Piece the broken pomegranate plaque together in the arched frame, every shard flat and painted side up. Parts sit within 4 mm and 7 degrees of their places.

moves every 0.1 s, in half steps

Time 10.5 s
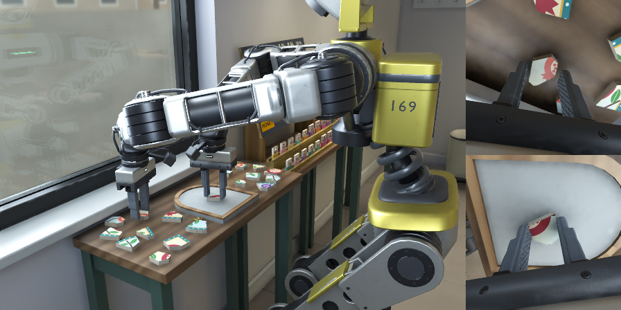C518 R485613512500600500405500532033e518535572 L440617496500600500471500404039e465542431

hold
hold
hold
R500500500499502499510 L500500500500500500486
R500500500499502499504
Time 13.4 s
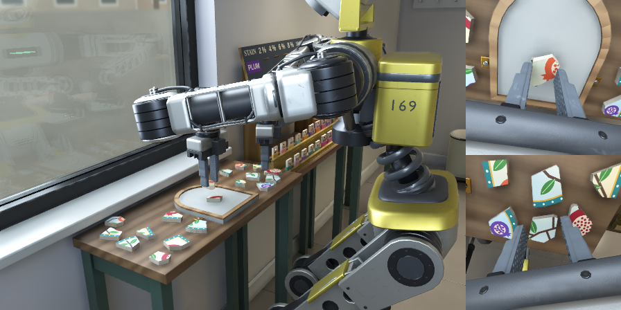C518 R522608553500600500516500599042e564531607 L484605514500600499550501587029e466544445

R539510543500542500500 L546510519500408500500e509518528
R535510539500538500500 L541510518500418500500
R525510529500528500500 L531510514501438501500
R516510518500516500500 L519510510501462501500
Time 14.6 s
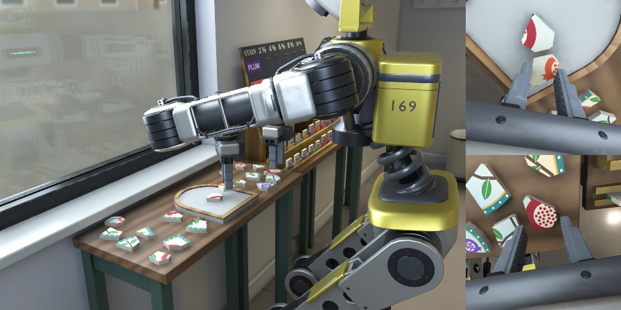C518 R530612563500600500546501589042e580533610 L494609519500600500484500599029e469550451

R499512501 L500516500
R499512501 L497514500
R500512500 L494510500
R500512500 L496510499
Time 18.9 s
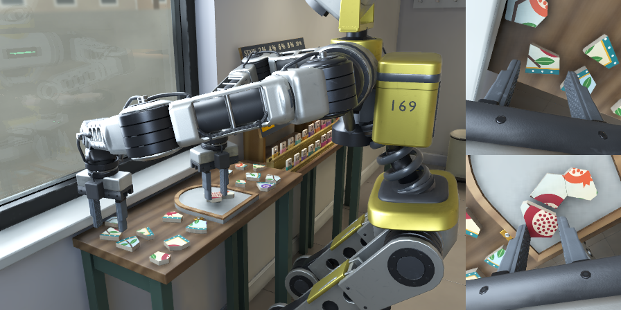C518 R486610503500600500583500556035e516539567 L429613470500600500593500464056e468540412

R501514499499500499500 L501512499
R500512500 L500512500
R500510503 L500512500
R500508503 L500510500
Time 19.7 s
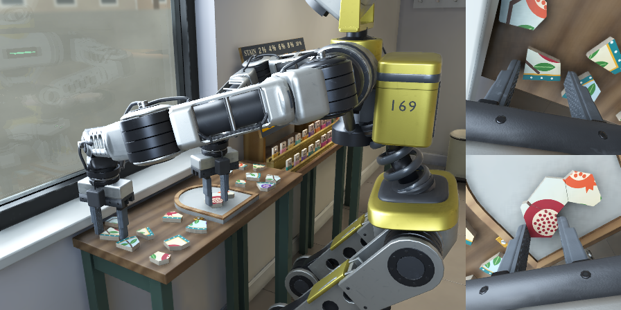C518 R487614504501600499583500556035e517542568 L429617470500600500593500463056e468542412

hold
hold
R500500500500500500510 L500500500500500500485
R500500500500500500504
hold
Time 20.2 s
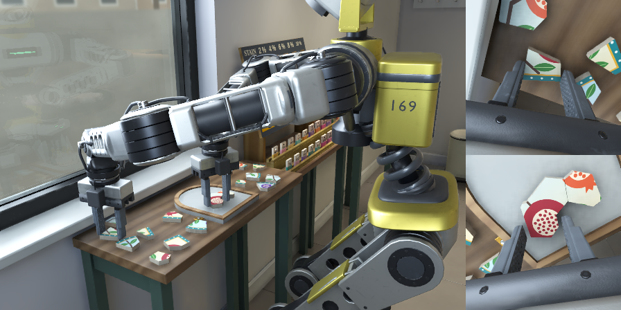C518 R487614504500600499583500556039e517542568 L429617470500600500593500463045e468542412

hold
R500494500 L500494500500500500495e500490497
R500486500 L500482500
R501476504500502500500 L504470504
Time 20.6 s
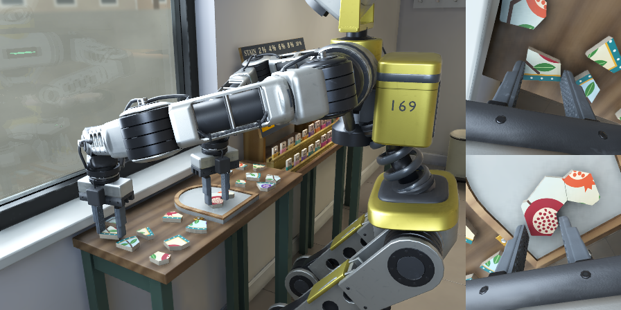C518 R487612504501600499583500556039e517541568 L429615470500600500593500463045e468541412

R504468513500506500500 L514460511500502500500
R512472528500516500500 L536456523500508500500
R521486548500528500500 L560456539500514500500
R527496567501538501500e535488556 L583468555500520500500
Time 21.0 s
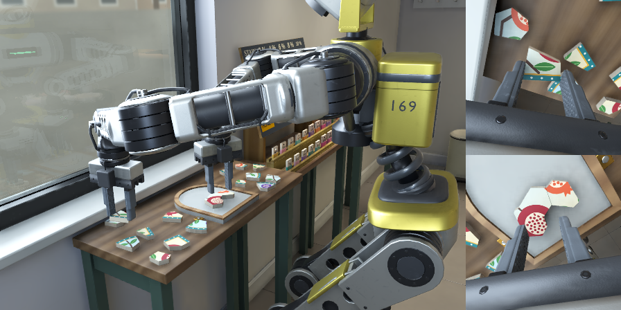C518 R489607510500600499589500545039e520538574 L437606475500600500591500458045e467537411

R533500581501546501500e549486570 L600484566500524500500
R535502587500550500500 L610498570500524500500e489496540
R537502588500550497500 L613502573501526499500
R535506584501548499500 L603506569500524497500
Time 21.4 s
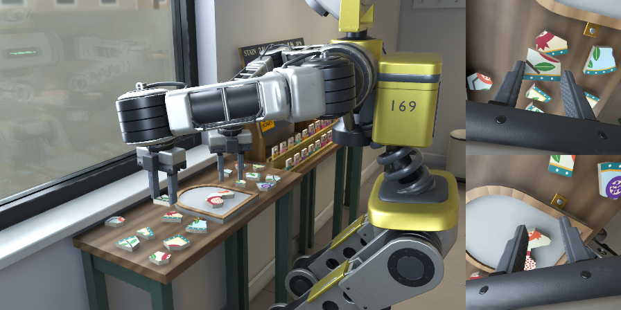C518 R497607529500600500599500510039e532536590 L460604490499600500581501442045e465537419

R531514574500542500500 L592514561499520499500
R524518556500532500500 L570518545500516500500
R516518535501520499500 L544518529501512499500
R506512517501510499500 L523512514501506499500
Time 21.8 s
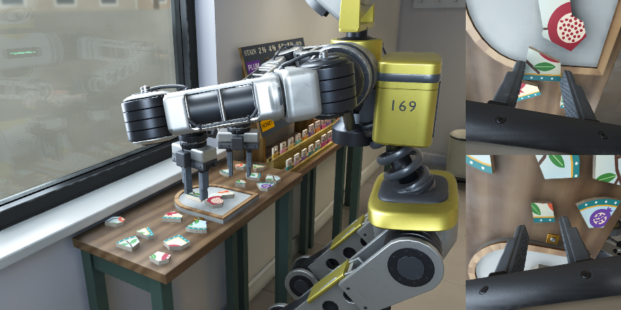C518 R502610542500600500599500485039e543538598 L475608501500600500573500432045e465540430

hold
hold
R500500500
hold
R500502500 L499504501
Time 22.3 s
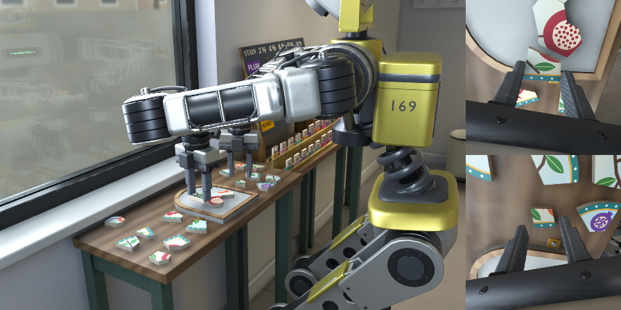C518 R502611542500600500599500484039e544538598 L476608501500600500573500431045e465541431

R500506500 L499510501501498499500
R500510500 L500514500
R500512500 L503514497500498500500
R500512500 L506512497
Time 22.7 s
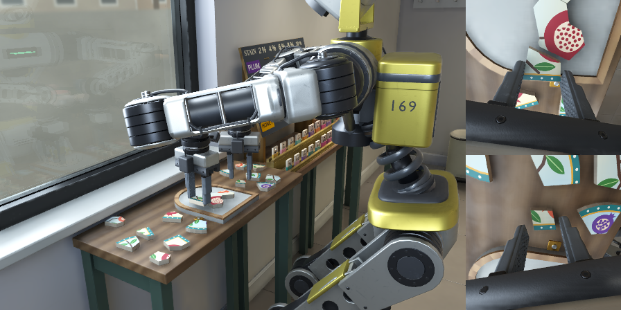C518 R502613542500600500599500484039e544539598 L476611501500600501574500432045e465542431

R501512499 L508510494
R501512499 L507510493
R500512500 L506510494
R500510500 L504506496
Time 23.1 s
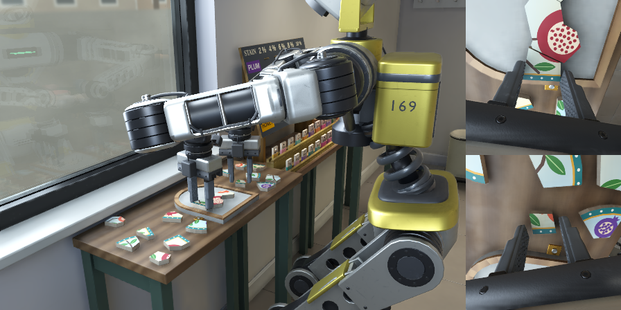C518 R502616542500600500599500484039e544540598 L478613500501600501574500432045e465544430

R500506500 L503504494
hold
hold
hold
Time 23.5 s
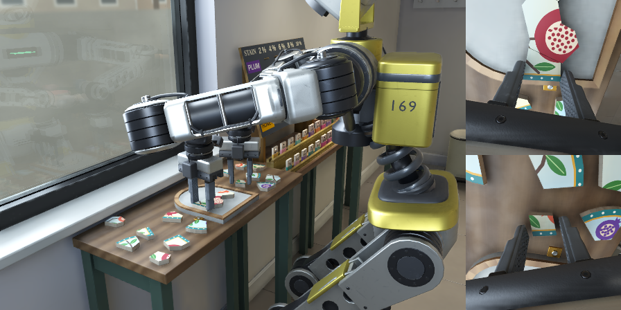C518 R502616542500600500599500484039e544541597 L478613500500600501574501432045e465544429

L503502497506500494500
L503502497513500490500
L501500499510500493500
L499500501
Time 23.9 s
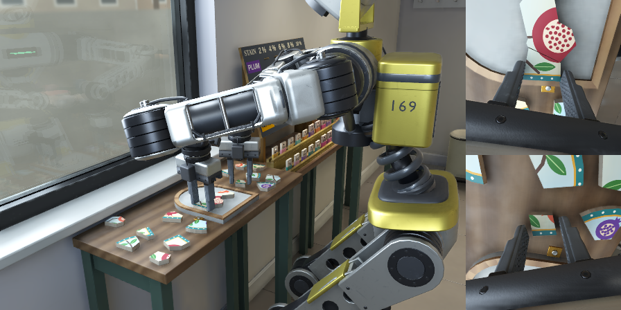C518 R502616542500600500599500484039e544541597 L479614499505600507574501432045e466545425

L499500501
hold
hold
R500500500500500500485 L500500500500500500510
L500500500500500500504
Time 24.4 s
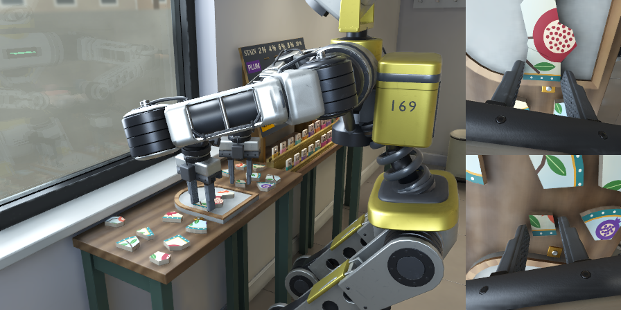C518 R502616542500600500599500484028e544541597 L478614499505600507574501432055e466545425

hold
hold
R500494500 L500496500
R500484500500500500495 L500488500
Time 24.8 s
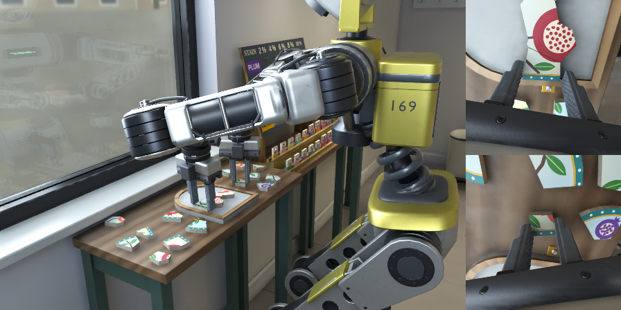C518 R502615542500600500599500484028e544541597 L478613499505600507574501432049e466545425

R499470499500496500500 L497476497500498500500
R500462497500488500500 L497468492500492500500e497476492
R498458493500470500500 L494472480499480501492
R497456489500448500500e490470496 L488486466496466501500
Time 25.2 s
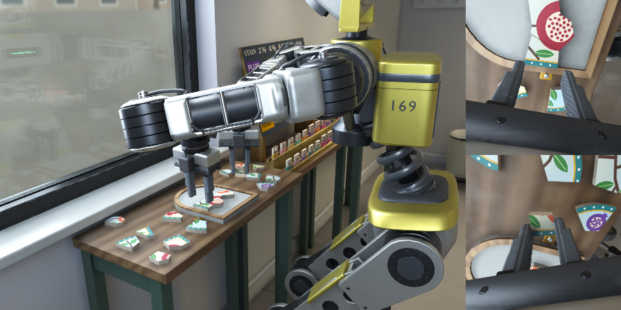C518 R502607541500600500600500500027e544537598 L477607496504600507581501441041e465541423

R495466485500428500500e487470496 L484496454496454501500
R495484482500412500500e484484490 L481500442496446501500
R495496479499406499500e484494490 L479500438494442500500
R493500479500404500500e479494485 L479500438494440500500
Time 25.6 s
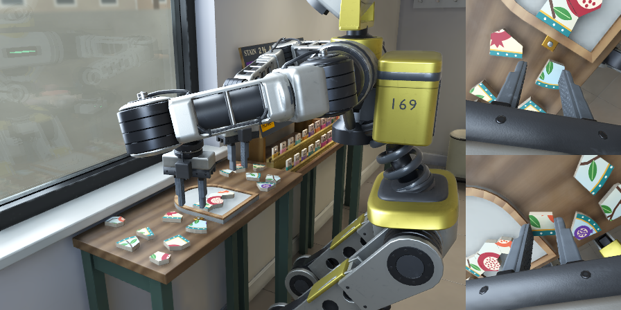C518 R501604537500600500579500562027e540532596 L473607484501600504598500479041e468539412

R494504480500402500500e481494488 L479504435494438500500
R494498480500402500500 L478500437493438502500
R497498480500404500500 L481500437494440500500
R495500479500404500500 L481500440497440497500
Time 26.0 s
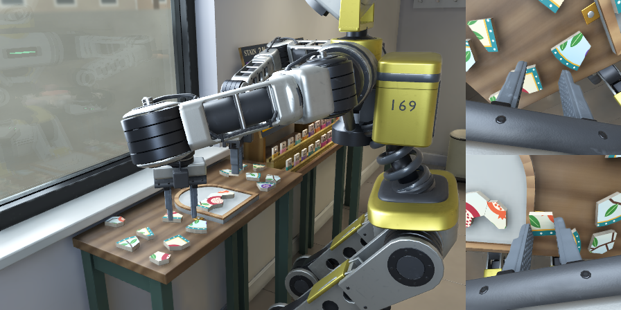C518 R500604533500600500517500599027e536531593 L468607470499600500597500525041e472539400

R494500480500402500500 L479500438499438499500
R494502480500402500500 L479502438500438500500
R495504479500402500500e483492486 L481504440500440500500
R495508479500402500500e481496482 L481508440500440500500
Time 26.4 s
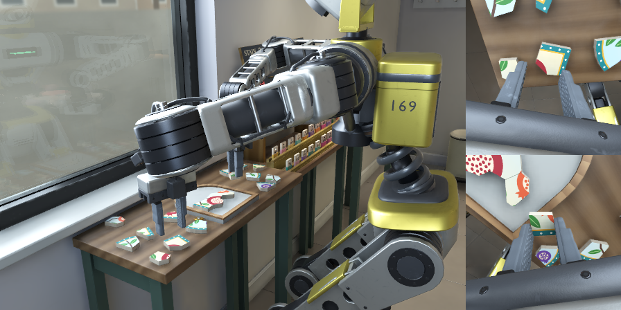C518 R499604528500600500446500584027e532531590 L464608456500600500575500566041e479538388

R495510482500410500500e484498485 L481512442500444500500
R497514483499420499500 L482514449500450500500
R496512487499438499500 L487512462500462500500
R497510492500460500500 L491510475499476501500
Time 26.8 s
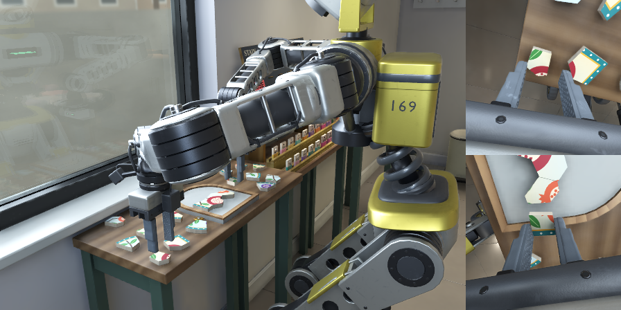C518 R498607525500600500410500544027e529531587 L461611446500600500548500588041e486537381

R500508497500480500500 L496506487499488501500
R501504499500492500500 L499504496
R500500500
hold
hold
